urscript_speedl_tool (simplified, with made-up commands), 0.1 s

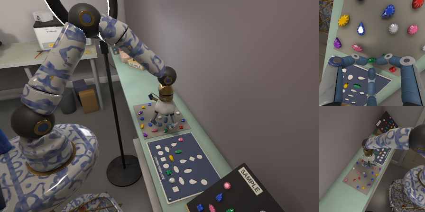R 31 594 636, -1 100 -2, 96 1 28, 23, tips 0 -19 132, 17 10 133, -17 9 132. Base. Camera 1467, 1 60 80, 100 -1 0

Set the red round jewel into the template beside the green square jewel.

speedl(in_tool([0.233, 0.056, 0.004, -0.04, 0.00, -0.22]), a=5)
rq_move(213)
set_thumb([0.000, 0.000, 0.000])
set_index([0.000, 0.000, 0.000])
set_middle([0.000, 0.000, 0.000])
set_base([0.000, 0.000, 0.00])
